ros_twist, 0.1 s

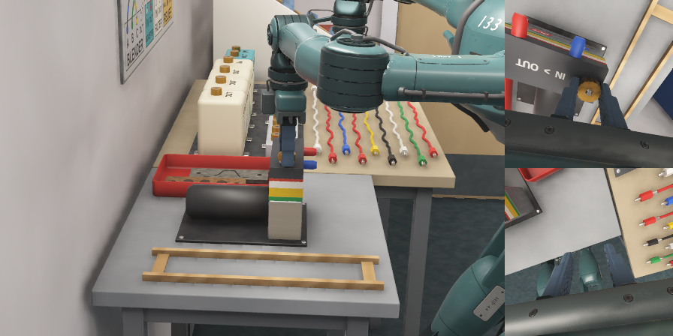R 317 -244 201, 0 1 -100, -15 -99 -1, 42. L 429 21 158, 0 0 -100, -10 99 0, 28. Base. Camera 432 1359 626, 4 -94 -35, -100 -5 1

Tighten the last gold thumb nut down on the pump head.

right_twist: {linear: {x: 0.000, y: 0.000, z: 0.000}, angular: {x: 0.00, y: 0.00, z: 0.00}}
right_gripper: {position: 0.042}
left_twist: {linear: {x: 0.000, y: 0.000, z: 0.000}, angular: {x: 0.00, y: 0.00, z: 0.00}}
left_gripper: {position: 0.042}
cmd_vel: {linear: {x: 0.000, y: 0.000}, angular: {z: 0.00}}
